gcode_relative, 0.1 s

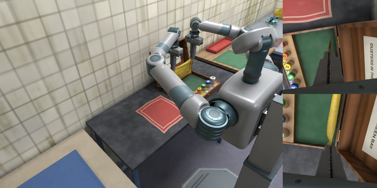R 622 -403 200, 1 0 -100, 100 -1 1, 3. L 624 -180 199, 0 0 -100, 100 -1 0, 3. Base. Camera -178 769 933, 62 -49 -61, -67 -74 -8

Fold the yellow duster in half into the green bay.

T1 G91 G1 X3.8 Y1.4 Z-12.3 A0.0 B0.0 C0.0 S5.3
T2 G91 G1 X3.8 Y1.3 Z-12.3 A0.0 B0.0 C0.0 S6.0
